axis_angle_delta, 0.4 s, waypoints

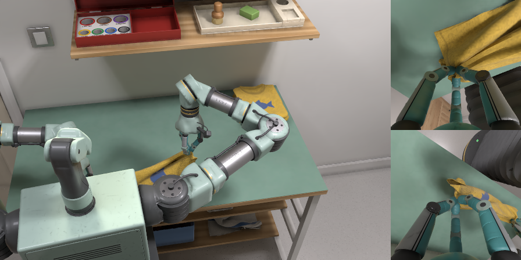R 345 -341 980, -14 4 -99, 10 99 3, 0, tips 0 -4 147, 10 7 147, -6 3 145. L 397 48 853, -1 1 -100, -9 -100 0, 4, tips 0 8 147, 7 -5 148, -12 -6 144. Base. Camera -563 -117 1993, 69 -19 -70, -25 -97 1

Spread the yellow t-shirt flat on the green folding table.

right position: -0.9 0.1 -0.9; rotation: 0.45 0.89 0.02 0.8; gripper: 3.3; thumb: 0.0 2.7 -2.0; index: -3.2 -2.0 -2.7; middle: 2.7 -1.5 -2.3
left position: 0.5 0.2 2.2; rotation: -0.67 0.74 0.06 1.4; gripper: 2.5; thumb: 0.0 -2.5 -1.7; index: -3.2 2.0 -2.9; middle: 2.6 1.4 -2.0
